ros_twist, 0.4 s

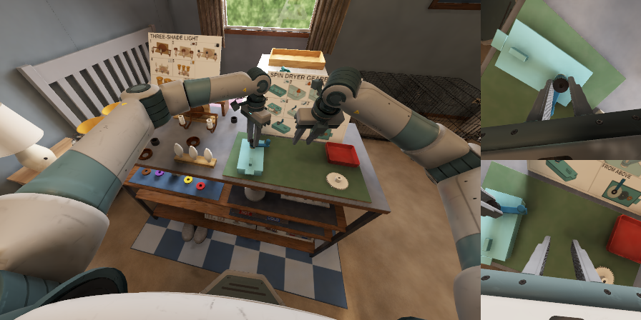R 629 -166 145, 33 5 -94, 13 -99 0, 42. L 676 23 79, 0 0 -100, 74 67 0, 31. Base. Camera 135 9 562, 66 9 -75, 13 -99 0

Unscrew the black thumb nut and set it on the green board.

right_twist: {linear: {x: 0.000, y: 0.000, z: 0.000}, angular: {x: 0.00, y: 0.00, z: 0.00}}
right_gripper: {position: 0.042}
left_twist: {linear: {x: 0.000, y: 0.000, z: -0.005}, angular: {x: 0.00, y: 0.00, z: 1.52}}
left_gripper: {position: 0.000}
cmd_vel: {linear: {x: 0.000, y: 0.000}, angular: {z: 0.000}}
